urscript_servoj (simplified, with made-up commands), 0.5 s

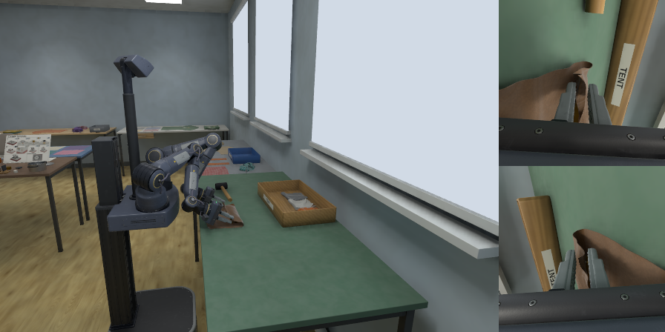R joints -52 98 -47 137 16 -78 -40, 438 -169 39, 89 1 -45, -45 0 -89, 15. L joints -9 78 9 133 -157 97 71, 422 79 35, 89 1 -45, 45 0 89, 15. Torso joints 596. Base. Camera 260 -1587 688, 19 95 -25, 98 -19 0
right: servoj([-0.9128, 1.7065, -0.8236, 2.3961, 0.2846, -1.3606, -0.6930])
right: rq_move(220)
left: servoj([-0.1575, 1.3590, 0.1595, 2.3248, -2.7348, 1.6920, 1.2445])
left: rq_move(220)
set_torso([0.596])
set_base([0.000, 0.000, 0.0000])

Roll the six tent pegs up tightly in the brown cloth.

right: servoj([-0.9199, 1.6808, -0.8388, 2.4051, 0.2426, -1.3307, -0.6910])
right: rq_move(211)
left: servoj([-0.1534, 1.3252, 0.1743, 2.3339, -2.7143, 1.6450, 1.2274])
left: rq_move(211)
set_base([0.000, 0.000, 0.0001])
